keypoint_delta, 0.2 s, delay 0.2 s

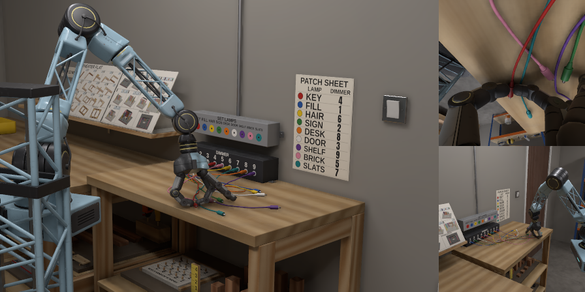R -72 568 1915, 13 97 -21, 96 -7 28, 4, tips 0 -16 157, 30 126 155, 0 12 160, -30 123 158. Base. Camera 573, 0 19 98, 100 -1 0

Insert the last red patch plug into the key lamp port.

R500486499505500501496501498t500524484i500501500m500464471r500503497 B500500500
